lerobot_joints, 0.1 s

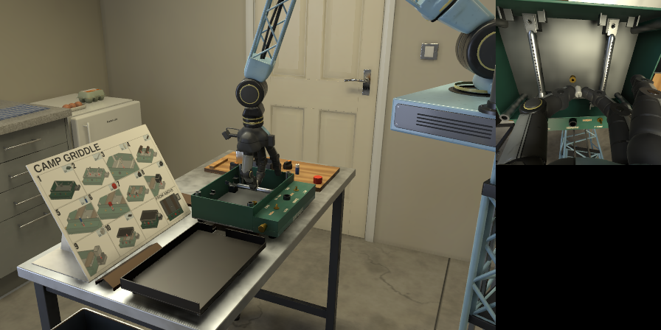R joints -37 49 -4 112 -3 20 108, 561 310 98, 2 -7 -100, 33 -94 7, 7, tips 0 -16 175, 30 100 174, 0 14 177, -30 95 176. Torso joints 700. Base. Camera -404 1228 611, 70 -64 -33, -68 -74 -1
{"j1.pos": -36.7, "j2.pos": 48.9, "j3.pos": -3.9, "j4.pos": 112.2, "j5.pos": -2.9, "j6.pos": 20.3, "j7.pos": 107.7, "grip.pos": 5, "thumb_x.pos": 0.0, "thumb_y.pos": -16.4, "thumb_z.pos": 175.2, "index_x.pos": 30.3, "index_y.pos": 100.3, "index_z.pos": 174.5, "middle_x.pos": 0.0, "middle_y.pos": 14.0, "middle_z.pos": 177.4, "ring_x.pos": -30.3, "ring_y.pos": 95.4, "ring_z.pos": 176.0, "t1.pos": 700.4, "forward.pos": 0.0, "left.pos": 0.0, "turn_left.pos": 0.0}

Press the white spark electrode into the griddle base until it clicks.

{"j1.pos": -37.5, "j2.pos": 50.7, "j3.pos": -3.8, "j4.pos": 111.5, "j5.pos": -2.8, "j6.pos": 18.9, "j7.pos": 107.6, "grip.pos": 0, "thumb_x.pos": 0.0, "thumb_y.pos": -7.1, "thumb_z.pos": 171.4, "index_x.pos": 30.3, "index_y.pos": 99.9, "index_z.pos": 174.6, "middle_x.pos": 0.0, "middle_y.pos": -3.0, "middle_z.pos": 170.4, "ring_x.pos": -30.3, "ring_y.pos": 96.2, "ring_z.pos": 175.8, "t1.pos": 700.5, "forward.pos": -0.2, "left.pos": 0.0, "turn_left.pos": 0.0}
